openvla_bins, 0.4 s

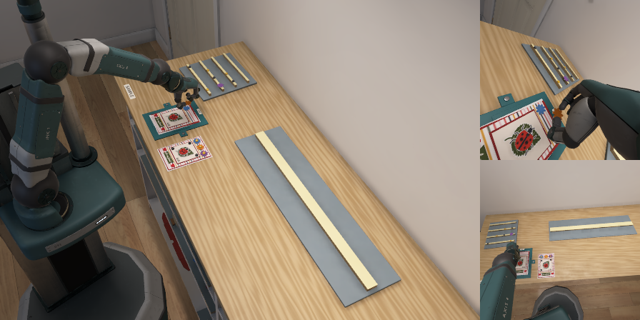R -174 -187 1567, 1 68 74, 66 -56 50, 9, tips 18 29 107, 18 63 108, 7 44 69. Base. Camera 1063, 0 -68 -73

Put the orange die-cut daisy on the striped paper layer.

131 143 142 128 129 129 19 128 128 128 128 128 128 128 128 128 128 128 128
